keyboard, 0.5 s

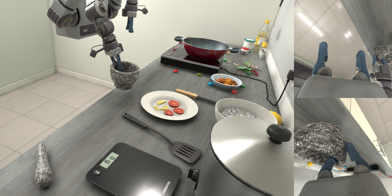R -99 349 915, 34 94 3, -59 19 79, 14. L -73 227 1180, -3 100 -5, 26 -4 -96, 72. Base. Camera 468, 5 48 88, 100 -10 0

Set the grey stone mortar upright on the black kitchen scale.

R> d3 r8 s5 k1 x14
